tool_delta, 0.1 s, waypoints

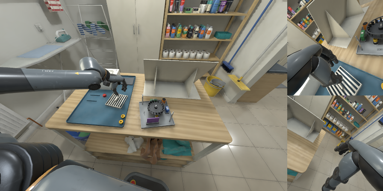R 488 140 133, 0 100 1, 25 -1 97, 96, tips 17 -13 122, 29 106 123, 6 107 125, -18 107 121. L -142 396 430, 1 100 -1, -62 0 -78, 36, tips 17 -21 123, 26 -73 125, 6 -73 125, -13 -40 67. Base. Head 15 45. Camera 512, 0 71 70, 100 0 0

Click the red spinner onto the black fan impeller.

R499500501t500500500i500500500m500500500r500500500 L449515509500499483501t500501500i500500500m500499500r500500500 B500500500
